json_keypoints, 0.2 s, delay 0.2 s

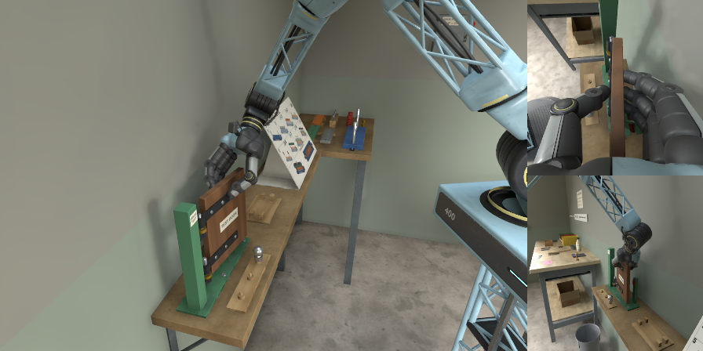R 658 -272 228, 42 60 -68, 83 -55 2, 16, tips 0 -20 175, 30 19 178, 0 19 178, -30 19 178. Camera 633 537 668, -8 -89 -45, -99 10 -1
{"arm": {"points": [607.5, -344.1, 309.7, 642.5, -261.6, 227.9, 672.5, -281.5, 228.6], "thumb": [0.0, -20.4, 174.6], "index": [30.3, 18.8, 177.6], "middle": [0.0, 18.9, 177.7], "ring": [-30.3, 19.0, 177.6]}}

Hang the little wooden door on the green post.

{"arm": {"points": [606.5, -344.0, 302.9, 647.9, -265.7, 221.2, 665.5, -277.4, 221.7], "thumb": [0.0, 2.3, 164.0], "index": [30.3, 5.6, 172.9], "middle": [0.0, 6.6, 173.2], "ring": [-30.3, 6.1, 172.8]}}
